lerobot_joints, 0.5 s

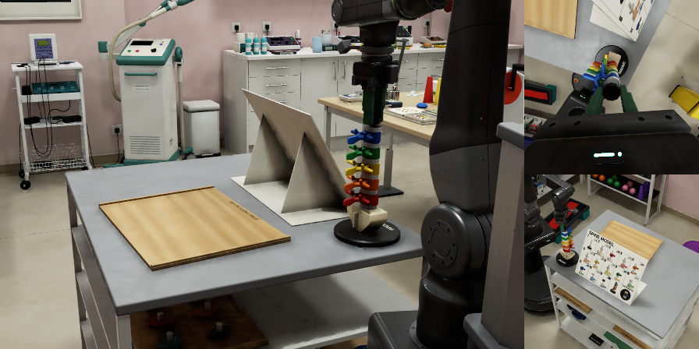R joints -17 13 84 0 83 -27, 460 53 273, 0 0 -100, 69 -73 0, 30. Torso joints 460. Base. Camera -787 415 528, 95 -9 -29, -10 -100 0
{"j1.pos": -16.8, "j2.pos": 12.9, "j3.pos": 84.1, "j4.pos": 0.0, "j5.pos": 83.1, "j6.pos": -26.7, "grip.pos": 28, "t1.pos": 459.7, "forward.pos": 0.0, "left.pos": 0.0, "turn_left.pos": 0.0}

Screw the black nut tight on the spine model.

{"j1.pos": -16.8, "j2.pos": 13.0, "j3.pos": 84.1, "j4.pos": 0.0, "j5.pos": 83.0, "j6.pos": 21.5, "grip.pos": 0, "t1.pos": 459.7, "forward.pos": 0.0, "left.pos": 0.0, "turn_left.pos": 0.0}
